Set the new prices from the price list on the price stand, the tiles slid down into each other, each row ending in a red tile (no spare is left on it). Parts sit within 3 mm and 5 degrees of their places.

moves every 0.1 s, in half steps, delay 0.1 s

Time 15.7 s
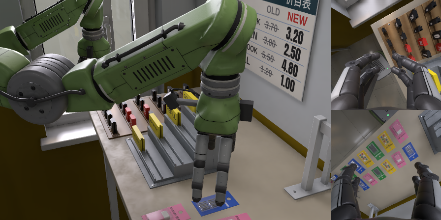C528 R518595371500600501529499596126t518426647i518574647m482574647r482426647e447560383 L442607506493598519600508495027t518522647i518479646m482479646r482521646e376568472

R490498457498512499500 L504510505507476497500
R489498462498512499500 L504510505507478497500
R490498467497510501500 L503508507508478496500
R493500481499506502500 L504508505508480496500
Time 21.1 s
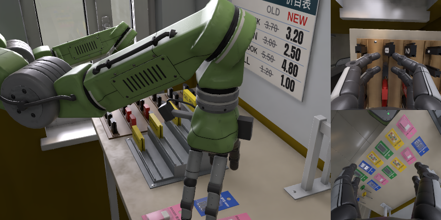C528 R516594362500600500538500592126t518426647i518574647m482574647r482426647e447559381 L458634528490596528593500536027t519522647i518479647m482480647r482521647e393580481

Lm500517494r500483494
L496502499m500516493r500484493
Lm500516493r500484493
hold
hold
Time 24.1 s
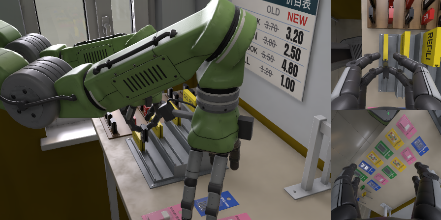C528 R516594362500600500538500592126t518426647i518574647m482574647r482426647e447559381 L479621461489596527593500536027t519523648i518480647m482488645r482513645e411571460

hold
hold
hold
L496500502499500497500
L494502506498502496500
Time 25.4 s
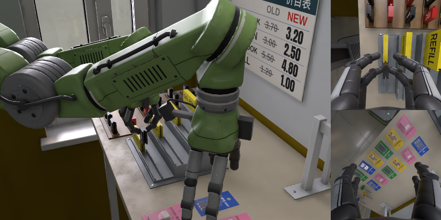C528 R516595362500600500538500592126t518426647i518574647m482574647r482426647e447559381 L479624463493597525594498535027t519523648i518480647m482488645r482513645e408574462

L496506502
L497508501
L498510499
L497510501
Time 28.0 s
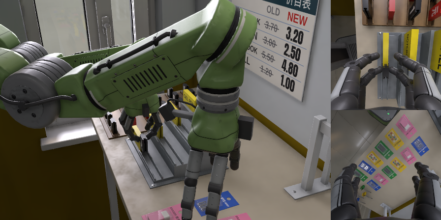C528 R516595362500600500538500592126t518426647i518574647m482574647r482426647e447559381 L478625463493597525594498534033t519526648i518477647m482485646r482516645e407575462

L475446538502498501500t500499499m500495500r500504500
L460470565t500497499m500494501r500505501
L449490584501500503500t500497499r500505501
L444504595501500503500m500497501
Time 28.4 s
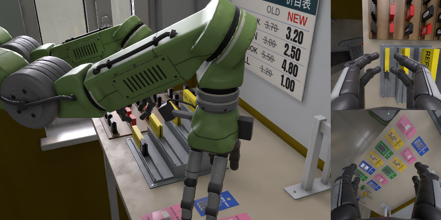C528 R516595362500600500538500592126t518426647i518574647m482574647r482426647e447559381 L472618473493597525594498535031t519524647i518477647m482480646r482519646e403573465

L443510597
L443514597503500502500t500499500m500499500
L444516595
L444516595502498504500
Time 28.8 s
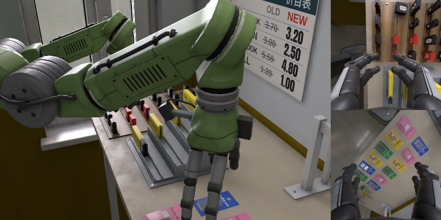C528 R516594362500600500538500592126t518426647i518574647m482574647r482426647e447559381 L459621497492596526594498535029t519523647i518477647m482478647r482521646e389577472

L443516594
L444516595
L444518595
L445518593503500502500
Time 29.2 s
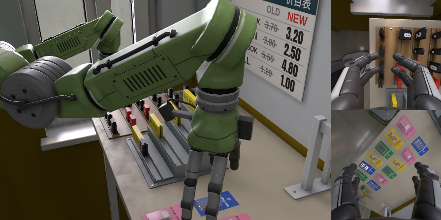C528 R516594362500600500538500592126t518426647i518574647m482574647r482426647e447559381 L448625517491596525593500536029t519523647i518477647m482478647r482522646e383580475

L447518587
L458516571
L469516551
L481510528
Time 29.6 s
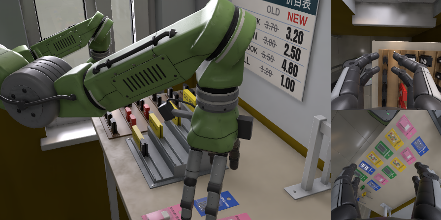C528 R516594362500600500538500592126t518426647i518574647m482574647r482426647e447559381 L439629533490596526593500536029t519523647i518477647m482478647r482522646e380581477

L492506512
hold
L497500501
hold
hold
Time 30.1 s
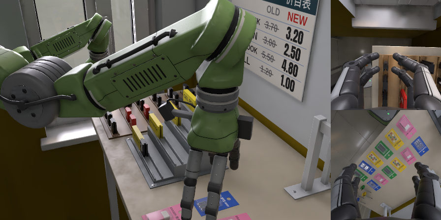C528 R516594362500600500538500592126t518426647i518574647m482574647r482426647e447559381 L438629534490596527593500536029t519523647i518477647m482478647r482522646e380582477

hold
L498514499501500498500t500497499i500504499m500503499r500497499
L498530499t500489496i500516494m500515495r500486495
L496530499t500497499i500504499m500504499r500497499
L497522501t500491497i500514495m500513495r500487496
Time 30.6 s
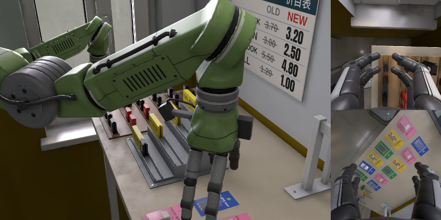C528 R516594362500600500538500592126t518426647i518574647m482574647r482426647e447559381 L438633534490596527593500536019t519518645i518483645m482483645r482517645e379583477

L498512499t500504502i500494503m500494503r500506503
L498504499m500493503r500507503
Lm500492503r500508503
Lm500497501r500503501
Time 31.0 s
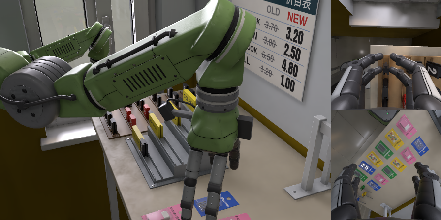C528 R516594362500600500538500592126t518426647i518574647m482574647r482426647e447559381 L438636534490596527593500536017t519517646i518484646m482483646r482517646e379584477

Lm500510500r500490500
Lm500517494r500483494
Lm500517493r500483493
Lm500516492r500484492
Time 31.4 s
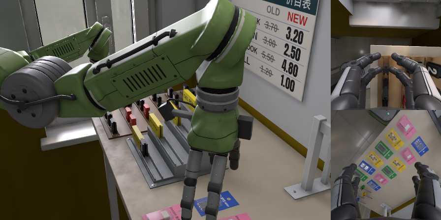C528 R516594362500600500538500592126t518426647i518574647m482574647r482426647e447559381 L438636534490596527593499536022t519519646i518481647m482487646r482513646e379584477

Lm500516492r500484492
hold
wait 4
L497494501
L497484501
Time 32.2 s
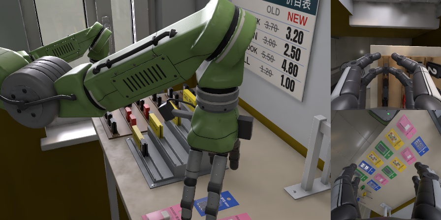C528 R516594362500600500538500592126t518426647i518574647m482574647r482426647e447559381 L438636534490596527593499536022t519519646i518481647m482488645r482513645e379584477

L498460499
L502436494
L510420478
L520416463
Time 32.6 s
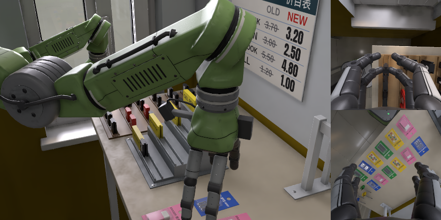C528 R516594362500600500538500592126t518426647i518574647m482574647r482426647e447559381 L438626533491596527593499536022t519519646i518481647m482488645r482513645e380580477

L531432442
L542456422
L547480411
L549496408
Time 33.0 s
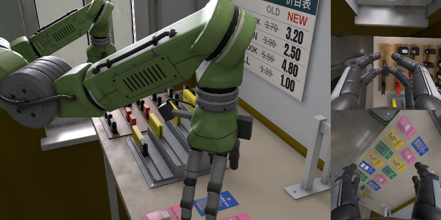C528 R516594362500600500538500592126t518426647i518574647m482574647r482426647e447559381 L445614521491596528593499536022t519519646i518481647m482488645r482513645e382576476

L549506408
L549512408
L549514408
L549514408
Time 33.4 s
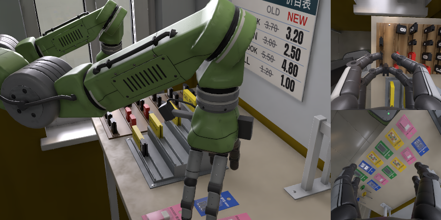C528 R516594362500600500538500592126t518426647i518574647m482574647r482426647e447559381 L456614502490595528593499536022t519519646i518481647m482488645r482513645e388574473

L549514408
L547514407
L547514407
L549514408
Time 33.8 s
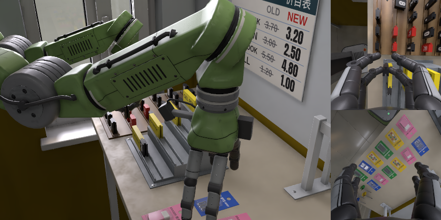C528 R516594362500600500538500592126t518426647i518574647m482574647r482426647e447559381 L468618479490595528593500536022t519519646i518481647m482488645r482513645e401574466

L548512409
L545512414
L536510431
L525506452
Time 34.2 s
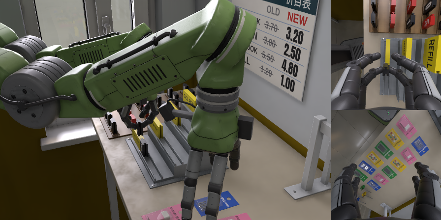C528 R516595362500600500538500592126t518426647i518574647m482574647r482426647e447559381 L479621460489595528593500536022t519519646i518481647m482488645r482513645e411572459

L512502472
L503500488
hold
hold
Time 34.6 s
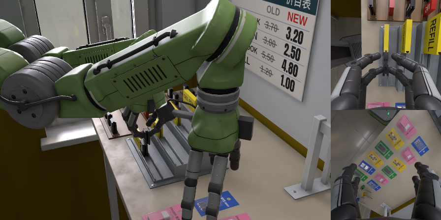C528 R516595362500600500538500592126t518426647i518574647m482574647r482426647e446559381 L481622455490596528593500536022t519519646i518481647m482488645r482513645e414571457

hold
hold
hold
L497500501
L495504504
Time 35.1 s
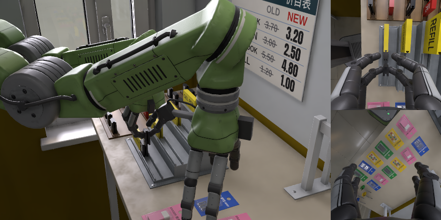C528 R516595362500600500538500592126t518426647i518574647m482574647r482426647e447559381 L482622455490596527593499536022t519519646i518481647m482488645r482513645e413571457

L494506508
L493506510
L494506506
L496508502
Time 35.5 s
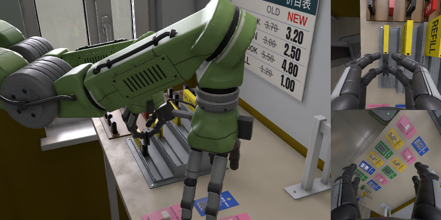C528 R516594362500600500538500592126t518426647i518574647m482574647r482426647e447559381 L481623456490596527593499536022t519519646i518481647m482488645r482513645e413572458

L497506501
L496504502
L496504502
L496506502
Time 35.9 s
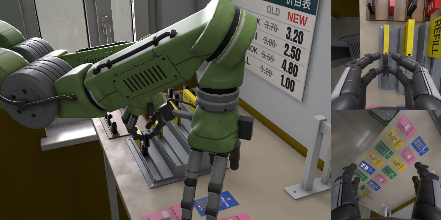C528 R516595362500600500538500592126t518426647i518574647m482574647r482426647e447559381 L481625456490596527593499536022t519519646i518481647m482488645r482513645e412573458

L497506501
L497508501
L497510501
L497510501
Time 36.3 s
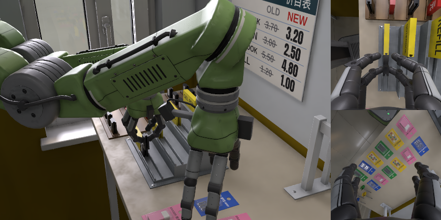C528 R516594362500600500538500592126t518426647i518574647m482574647r482426647e447559381 L481627456490596527593500536022t519519646i518481647m482488645r482513645e412574458

L497508501
L497508501
L497510501
L497510501
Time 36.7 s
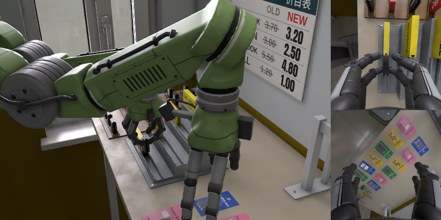C528 R516594362500600500538500592126t518426647i518574647m482574647r482426647e447559381 L481629456490596527593499536022t519519646i518481647m482488645r482513645e412574458

L497510501
L497510501
L497510501
L497510501
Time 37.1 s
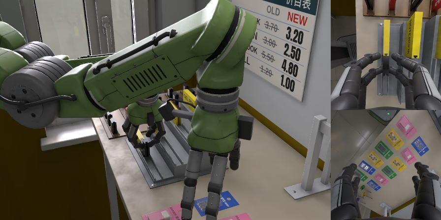C528 R516595362500600500538500592126t518426647i518574647m482574647r482426647e447559381 L481632456490596527593500536022t519519646i518481647m482488645r482513645e412575458

L497510501
L497510501
L497510501
L497508501
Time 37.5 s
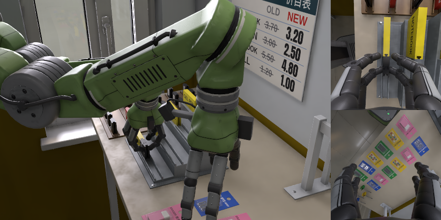C528 R516594362500600500538500592126t518426647i518574647m482574647r482426647e447559381 L481635456490596527593500536022t519519646i518481647m482488645r482513645e412576458

hold
hold
Lm500515493r500485493
Lm500507497r500493497
Lm500500501r500500501
